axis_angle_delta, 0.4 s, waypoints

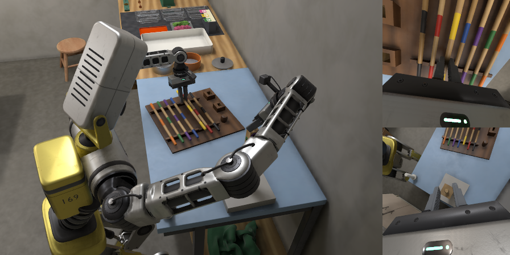R 498 -131 320, -23 47 -85, 90 44 0, 30. L 503 380 63, -1 -21 -98, -100 3 0, 10. Base. Camera -23 -724 1005, 34 66 -68, 89 -45 0

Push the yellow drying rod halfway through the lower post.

right position: 0.0 0.0 0.0
left position: 0.0 0.0 1.2; rotation: -0.22 0.95 0.20 0.2; gripper: 0.0
base: 0.0 0.0 0.0
